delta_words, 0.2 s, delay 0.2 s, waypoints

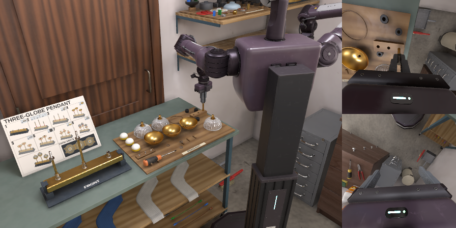R 724 569 1521, 4 100 -6, -92 6 38, 110. L 171 820 1613, 0 100 0, 79 0 62, 8. Base. Camera 933, -2 49 87, 100 4 0

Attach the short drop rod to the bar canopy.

R right 0 L left 30 up 47 near 8 tipaway 0 close 8 B500500500
